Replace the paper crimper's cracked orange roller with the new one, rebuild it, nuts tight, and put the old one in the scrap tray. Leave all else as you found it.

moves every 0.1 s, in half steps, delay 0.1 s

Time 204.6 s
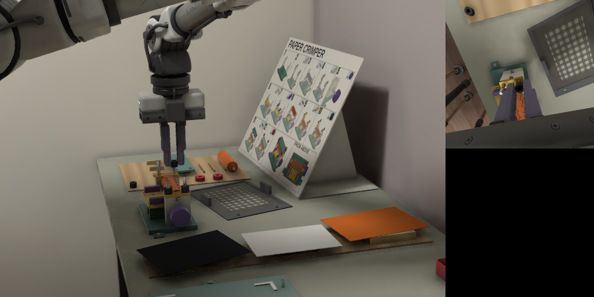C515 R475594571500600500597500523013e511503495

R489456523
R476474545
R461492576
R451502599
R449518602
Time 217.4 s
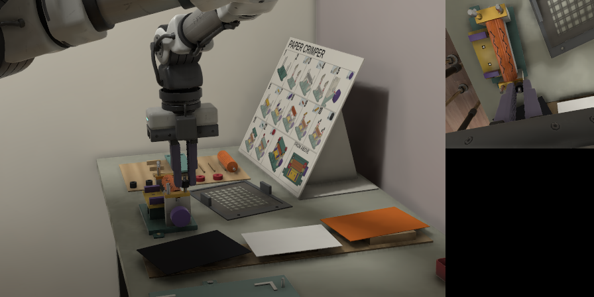C515 R481596545501600500597500523013e510502466

R496456526
R494474549
R492490582
R491498610
R488500625
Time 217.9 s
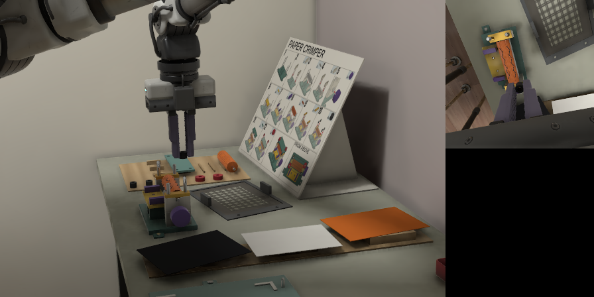C515 R480587555501600500597500523013e510500475

R487500629
R488500631502500501500
R489506629
R490520616
R490538598
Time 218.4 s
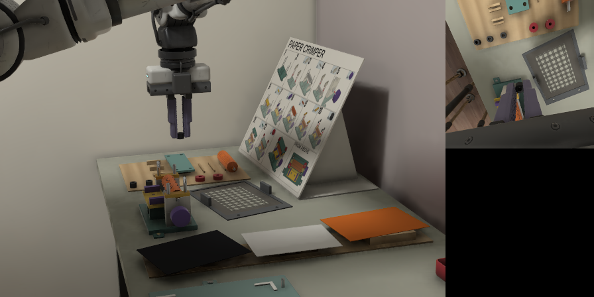C515 R477588591500600500597500523013e508508512

R493568572
R497592546
R502600522
R501592506
R502568500
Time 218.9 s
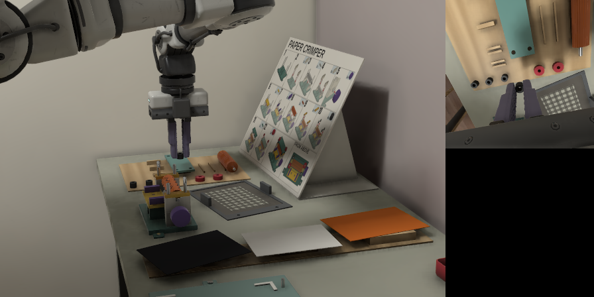C515 R476608605500600500597500523013e504521525

R502542500
R500518500
hold
hold
hold
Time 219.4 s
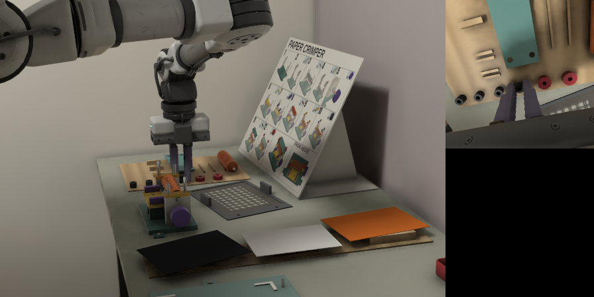C515 R476616605500600500597500523013e504524526

R500500500498500500510
hold
hold
hold
R500498500
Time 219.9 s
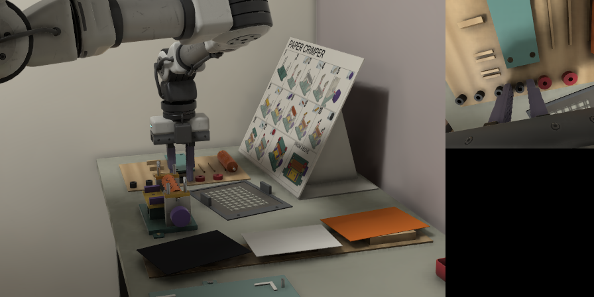C515 R476616605500600500597500523023e504524526

R500484500
R500464500
R500438498
R501420496
R500414485
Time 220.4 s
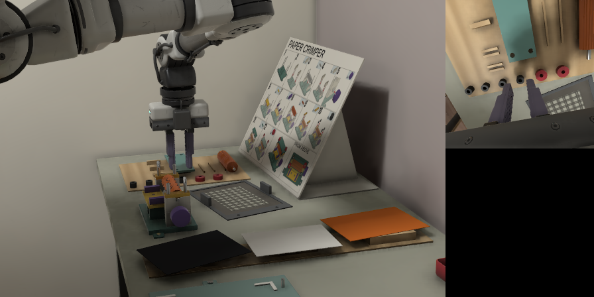C515 R476604605500600500597500523023e505518524

R496420468500500500528
R493440440
R490462414
R487482392
R487494384
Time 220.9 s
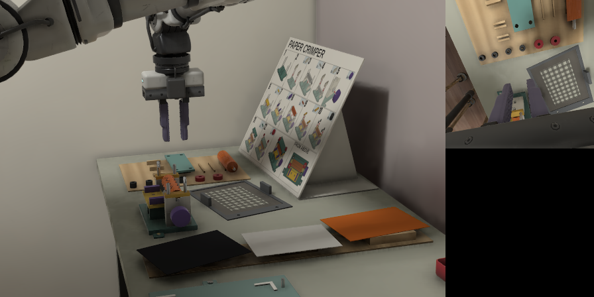C515 R474590588500600500597500523038e509507508

R488504398
R491512424
R495532456
R497550478
R498550492
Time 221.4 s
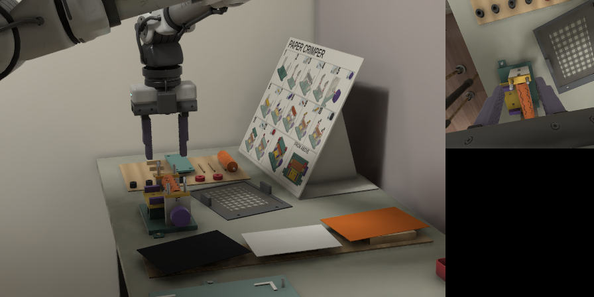C515 R471596570500600500597500523051e512506495

R500538498
R500524502
R500512502
R500504500
hold
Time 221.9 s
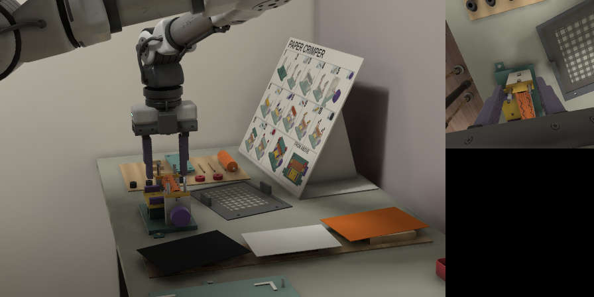C515 R471602570500600500597500523051e512509497

hold
hold
R500500500500500498486
hold
hold
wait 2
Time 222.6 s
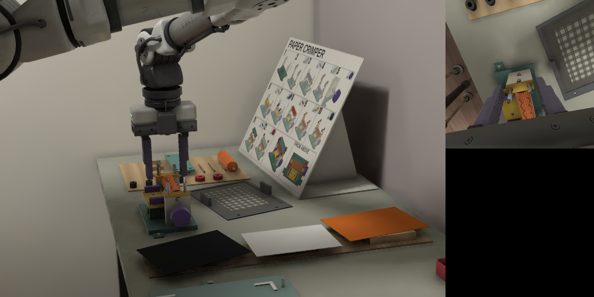C515 R471602570501600500597500523051e512509497

hold
hold
hold
R500484500
R500466500
R500448500
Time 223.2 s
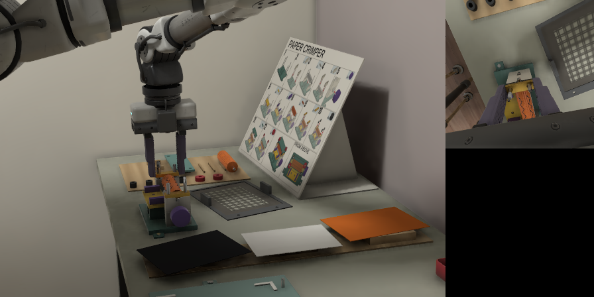C515 R471599570501600500597499523042e512507496

R499442502
R493448514
R487464530
R474482558
R463494584
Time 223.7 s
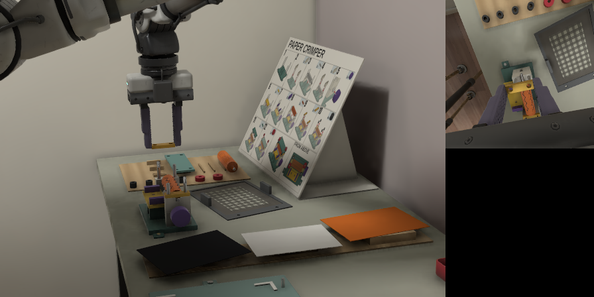C515 R469588576501600500597499523042e510503501

R454500603
R450502612
R449502616502500501500
R449506616
R456522602
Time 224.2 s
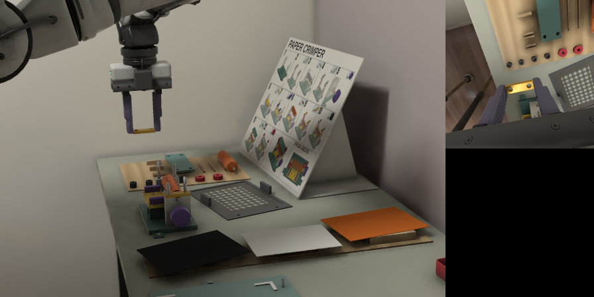C515 R456589605500600500597500523042e500508529

R463542584
R475570558
R485592537
R494598518
R500588506
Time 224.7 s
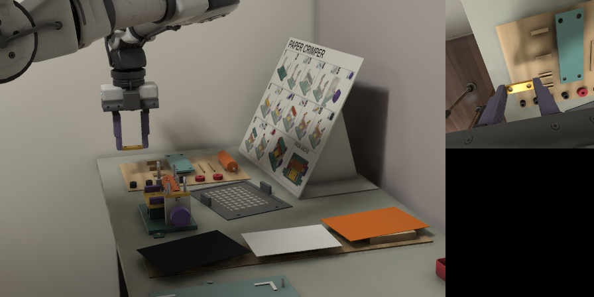C515 R450607619500600500597500523042e491521544

R500562500
R500538500500500500500
R500516500
hold
hold
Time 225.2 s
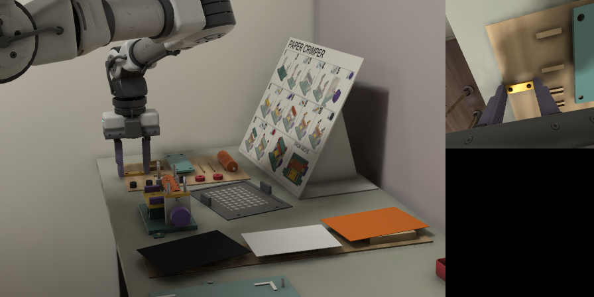C515 R450616619501600500597499523042e491526545

R500502500500500500510
R500502500500500500508
hold
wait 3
R500488500
R500472500
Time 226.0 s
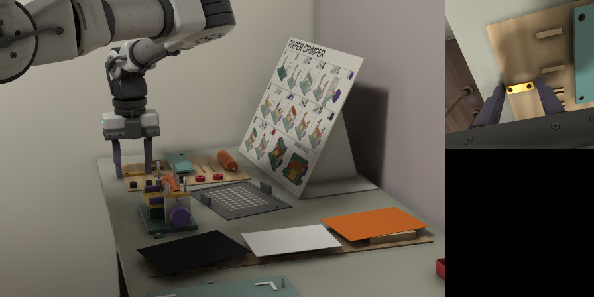C515 R450616619501600500597499524050e490526545

R502448500
R501426498
R502414491
R509414477
R517428454
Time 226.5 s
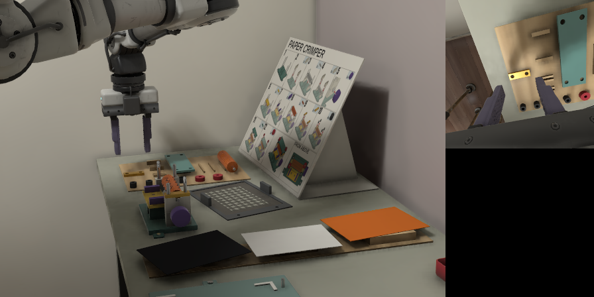C515 R451599618501600500597499523050e493515541

R529452427
R537474402
R543490386
R545498377
R546502373
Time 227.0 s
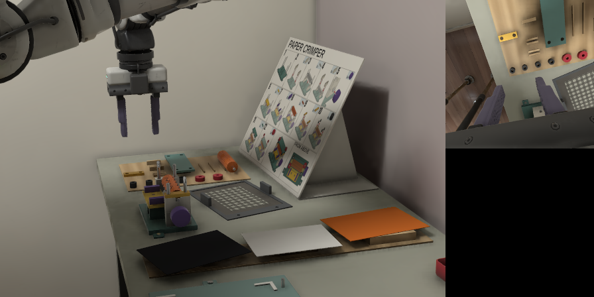C515 R459590595500600500597499523050e506506518

R546502373
R547502375
R549500374
R547500377
R542502388500500498500
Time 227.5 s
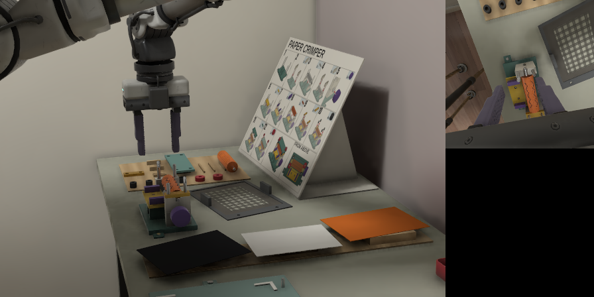C515 R471590562500600500597500523050e511501483

R535506409
R523520436
R514540466
R505550486
R501546498
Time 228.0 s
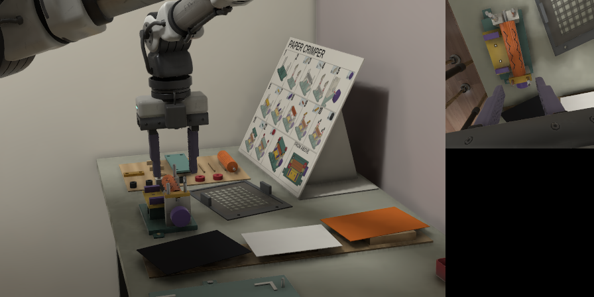C515 R477596544500600500597499523050e510503468

R500532500
R500518502
R500508502
hold
hold
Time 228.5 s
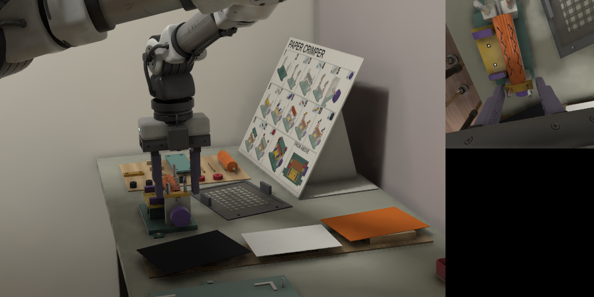C515 R477602544501600500597499523050e511506470

hold
R500500498500500500487
hold
hold
hold
hold
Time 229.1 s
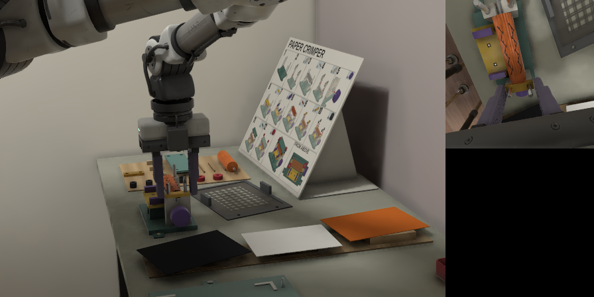C515 R477602544501600500597499523042e511506469

hold
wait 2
R500482500
R500464500
R500448500
R497442503
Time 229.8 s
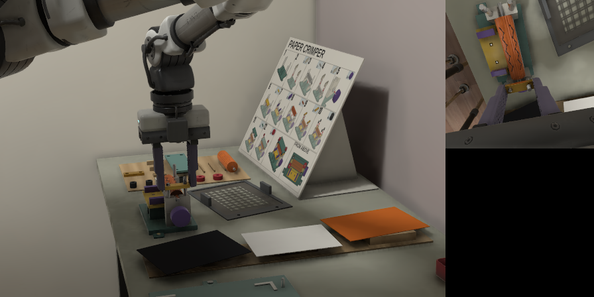C515 R477596544501600500597499523042e510502468

R492450517
R487466536e507506527
R475482566e519536567
R463494592
R456500610
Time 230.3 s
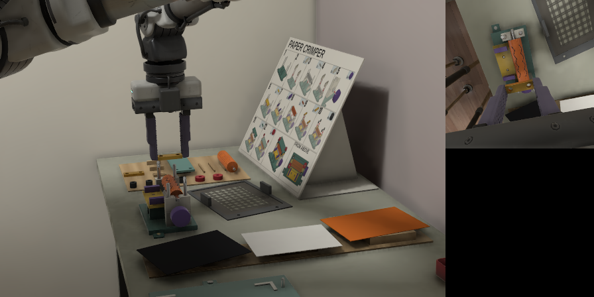C515 R473588554500600500597500523042e511502473

R452500619500500502500
R450500622
R450500620
R450502620
R452504619
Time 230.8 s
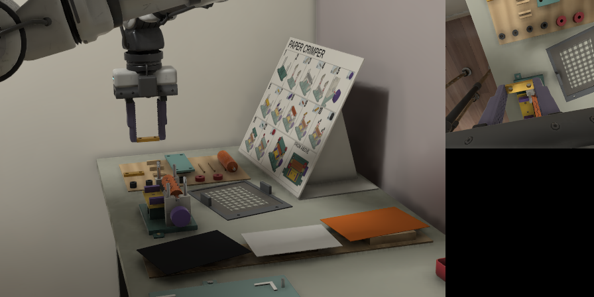C515 R460588588500600499597500523042e507508514

R457518608
R463538592
R475568566
R484592543
R493600522
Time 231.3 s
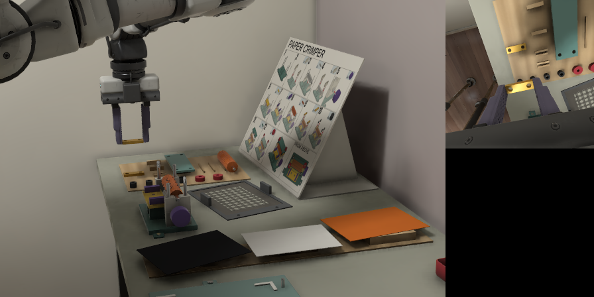C515 R451601609500600500597500523042e497518536

R500592506
R502568500
R502540500
R502518500
hold
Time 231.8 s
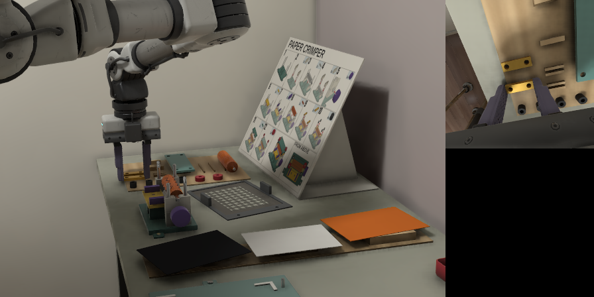C515 R451616610500600500597500523042e496526538

hold
R500500500
R500500500498500500510
R500500500498500500508
hold
hold
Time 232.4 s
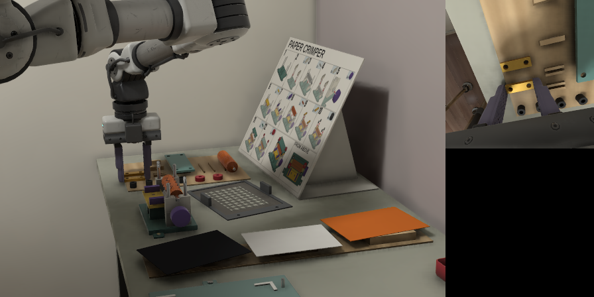C515 R451616610500600500597500523046e496526538

R500498500
R500484500
R500464500
R500438500
R501420498
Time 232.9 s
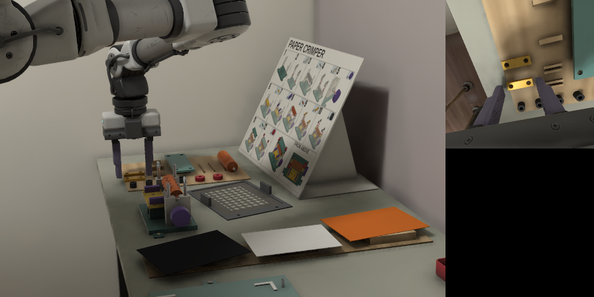C515 R451613610500600500597500524050e496524538

R505414486
R512420472500500500485
R524438448
R535458425
R545480402
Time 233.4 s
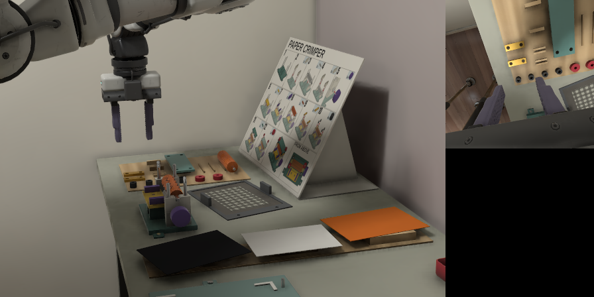C515 R454593605500600500597500523050e500513530

R550494388
R552500381
R551502382500500500500
R550502386
R548502395
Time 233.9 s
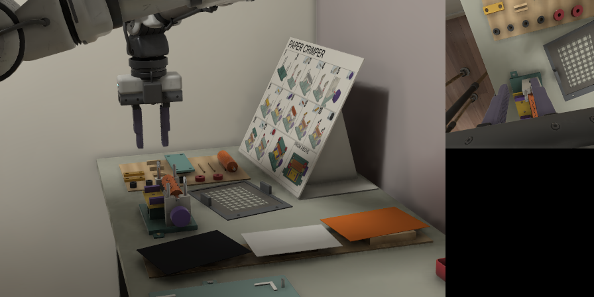C515 R467590573500600501597500523035e512506495

R537508418
R525518444
R513542472
R506562490
R500558500
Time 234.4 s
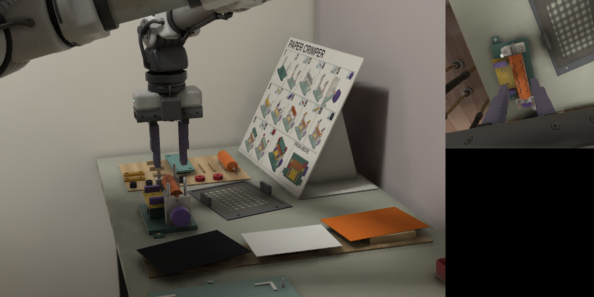C515 R474596557500600500597500523035e513508481

R500542500
R500524500
R500512502
hold
R500500500
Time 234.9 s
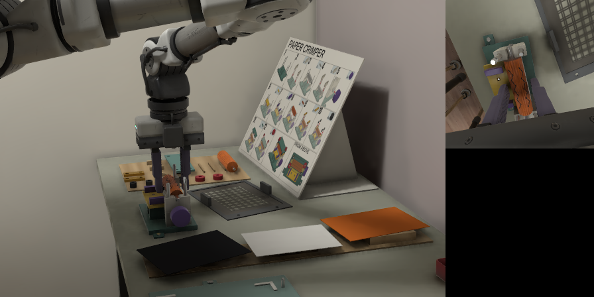C515 R474605557500600500597500523035e514512483

hold
hold
R500500500500500500485
hold
hold
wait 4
